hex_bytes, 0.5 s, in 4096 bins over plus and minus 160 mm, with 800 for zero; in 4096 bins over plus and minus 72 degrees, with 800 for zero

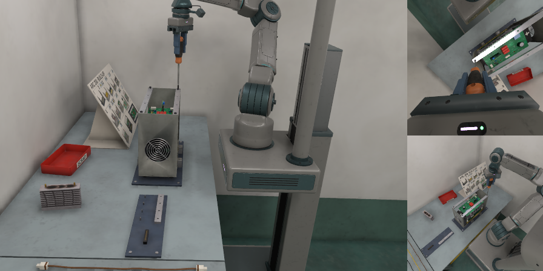R -78 235 1430, 0 100 0, -47 0 -88, 33. Base. Camera 639, 2 38 93, 100 -6 0

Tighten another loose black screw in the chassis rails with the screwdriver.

7E08008047FB800AD8CB2800800800
